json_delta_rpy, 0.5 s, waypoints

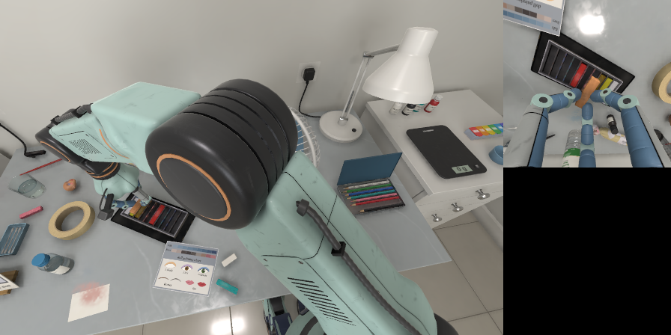R 359 459 102, -1 0 -100, 53 85 -1, 15, tips 0 -18 146, 12 7 145, -12 8 145. Base. Head -10 56. Camera 54 198 635, 55 -10 -83, -17 -98 0

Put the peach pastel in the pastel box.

{"arm": {"position": {"x": 3.8, "y": 4.7, "z": -19.9}, "rotation": {"roll": 2.4, "pitch": -10.5, "yaw": 1.1}, "grip": 0.00, "thumb": {"thumb_x": 0.0, "thumb_y": 6.4, "thumb_z": -2.6}, "index": {"index_x": -0.2, "index_y": -4.7, "index_z": -1.0}, "middle": {"middle_x": -0.6, "middle_y": -3.8, "middle_z": -0.5}}, "base": {"forward": 0.0, "left": 0.2, "turn_left": 0.0}}
